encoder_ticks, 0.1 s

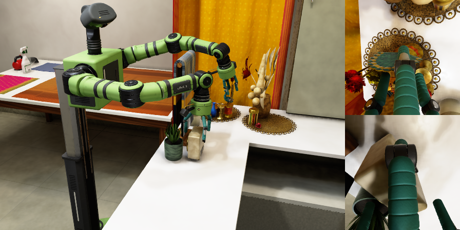R joints 90 21 -83 63 84 -100 -49, 586 -152 103, 0 -9 -100, 100 0 0, 102. L joints 109 22 -115 54 90 -84 58, 659 276 167, 23 34 -91, 51 -84 -18, 44. Torso joints 889. Camera 813 -1314 694, -26 88 -39, 96 28 0
3077,2289,1098,2768,2999,915,1496,102,3288,2300,740,2663,3077,1088,2714,44,889

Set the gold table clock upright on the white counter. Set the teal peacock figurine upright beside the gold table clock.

3055,2293,1094,2773,2986,936,1497,102,3262,2305,739,2654,3064,1113,2711,44,889
